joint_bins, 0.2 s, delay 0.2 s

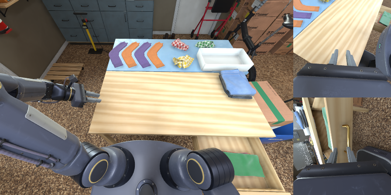R joints -12 -80 -118 79 -11 71 -43, -109 -508 766, 82 0 -57, -57 -3 -82, 30. L joints -22 12 -64 119 44 64 -133, 361 271 1010, 30 -64 -71, -91 -42 0, 25. Torso joints 528. Base. Camera 39 2 1529, 54 2 -84, 3 -100 0

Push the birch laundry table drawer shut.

123 125 122 122 135 131 123 70 128 128 128 128 128 128 128 59 128 128 128 128
